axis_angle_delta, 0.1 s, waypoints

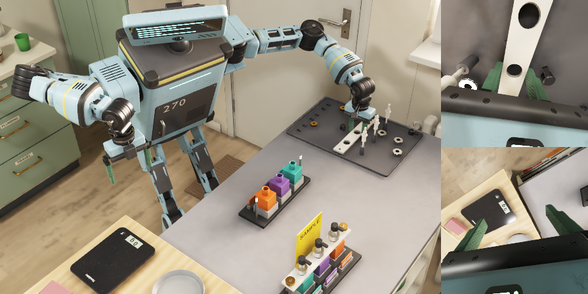R 403 -362 324, 0 0 -100, 0 100 0, 110. L 414 603 26, 0 1 -100, -96 -27 0, 43. Base. Camera 1574 -738 1362, -67 40 -63, 55 83 -6

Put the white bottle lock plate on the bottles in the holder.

right rotation: 0.35 0.91 -0.23 0.1
left position: 0.0 0.0 0.3; rotation: -0.95 -0.31 0.05 0.3; gripper: 3.3
base: 0.0 0.0 0.0
